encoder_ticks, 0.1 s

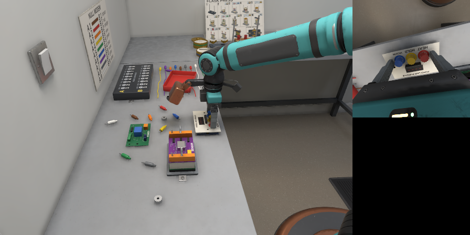R joints 21 0 113 0 66 -43, 594 -209 834, 0 0 -100, -37 93 0, 96. Base. Camera 422 576 1372, 31 -77 -56, -94 -35 -4
2291,2051,3333,2048,2804,1558,96,0,0,2048

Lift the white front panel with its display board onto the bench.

2290,2050,3331,2048,2807,1558,96,0,0,2048
